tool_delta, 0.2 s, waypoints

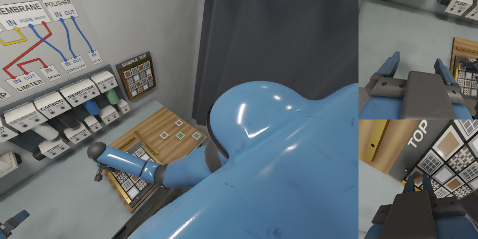R -353 752 256, 1 100 -1, 99 -1 11, 24. L -562 552 -5, -44 80 41, 68 0 74, 94. Base. Camera 820, 0 77 63, 100 0 0

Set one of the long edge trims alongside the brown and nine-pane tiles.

R525493500501500518500 L500500500 B500500500
